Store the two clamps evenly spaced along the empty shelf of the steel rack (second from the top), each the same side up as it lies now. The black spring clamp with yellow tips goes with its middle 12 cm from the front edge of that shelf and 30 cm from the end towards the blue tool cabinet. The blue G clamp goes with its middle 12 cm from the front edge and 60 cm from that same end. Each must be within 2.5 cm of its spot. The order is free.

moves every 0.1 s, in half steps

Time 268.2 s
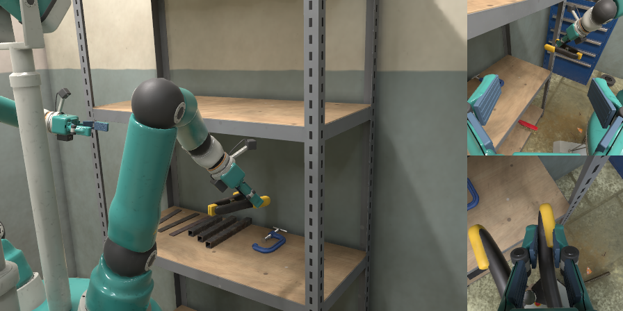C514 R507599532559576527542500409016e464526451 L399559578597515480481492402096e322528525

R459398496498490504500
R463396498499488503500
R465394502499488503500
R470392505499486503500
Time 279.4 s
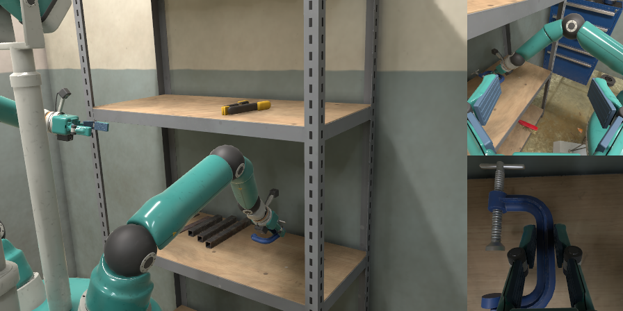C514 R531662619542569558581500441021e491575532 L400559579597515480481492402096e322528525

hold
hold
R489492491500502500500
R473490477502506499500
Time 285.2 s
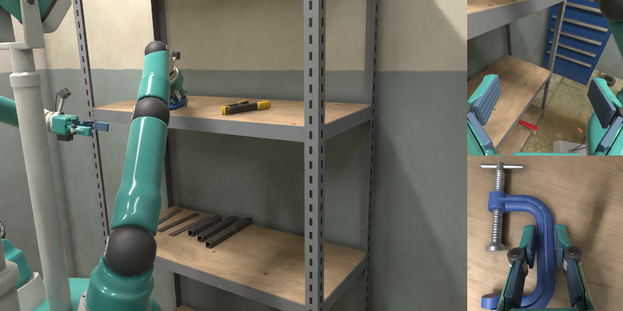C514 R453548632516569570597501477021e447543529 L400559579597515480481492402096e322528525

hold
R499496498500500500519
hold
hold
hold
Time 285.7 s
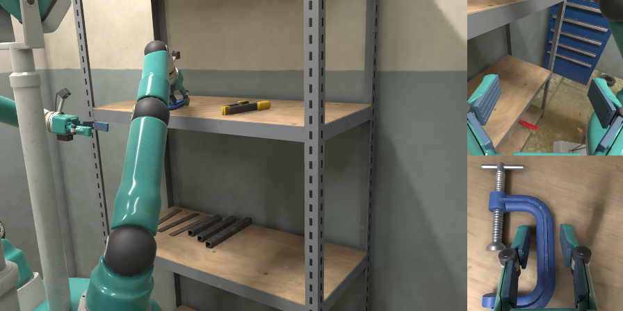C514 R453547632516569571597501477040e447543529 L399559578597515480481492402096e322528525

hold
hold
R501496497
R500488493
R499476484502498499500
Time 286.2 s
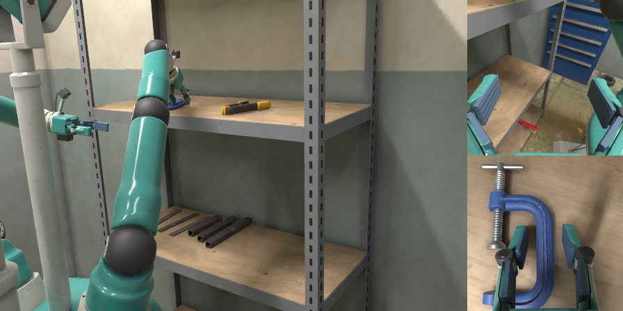C514 R453546631516569570597500477040e446543529 L400559579597515480481492402096e322528525

R496460464
R494448447498500501500
R494450432494500502500
R492458426489498502500
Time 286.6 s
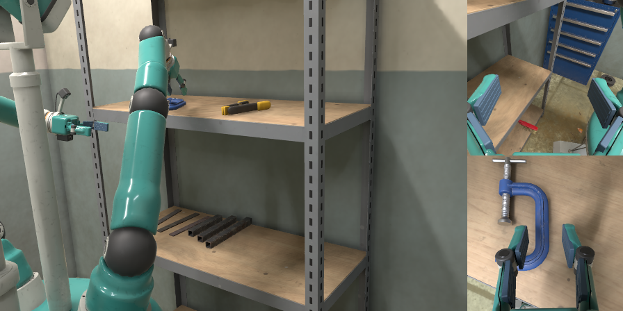C514 R452536619515571569598500478040e447536521 L399559579597515480481492402096e322528525

R493460421489498502500
R493460421491500501500
R493462423493500500500
R493466431493500500500
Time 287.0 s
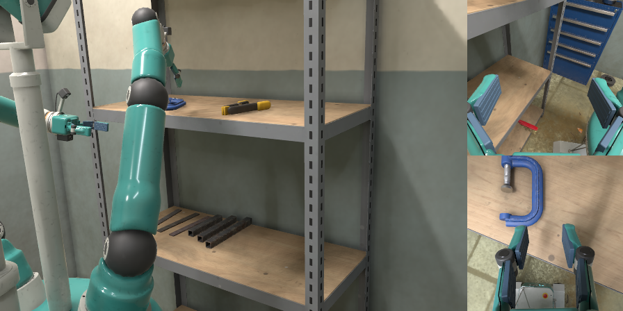C514 R450528602514575565598500479040e449530510 L399559578597515480481492402096e322528525

R495476448496500501500
R496484469
hold
R501496497
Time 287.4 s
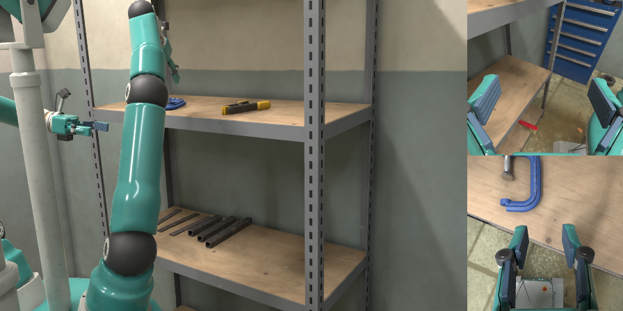C514 R450526596514576564598500479040e450527504 L400559578597515480481492402096e322528525

hold
hold
hold
hold
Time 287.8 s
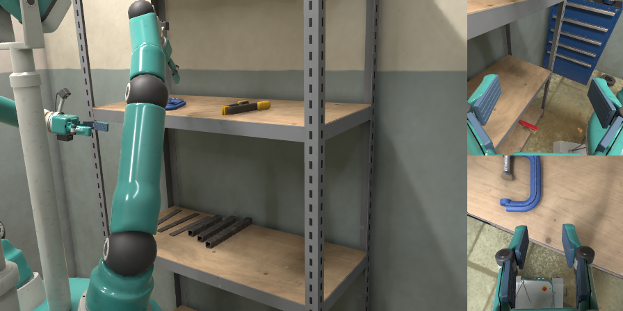C514 R450526596514576564598500479040e450527504 L399559578597515480481492402096e322528525

hold
hold
hold
hold
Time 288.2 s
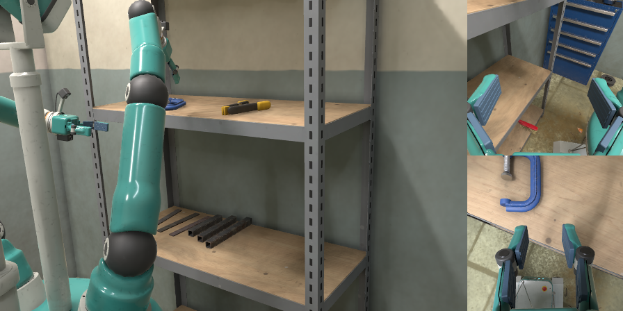C514 R450526596514576564598500479040e450527505 L399559578597515480481492402096e322528525

done
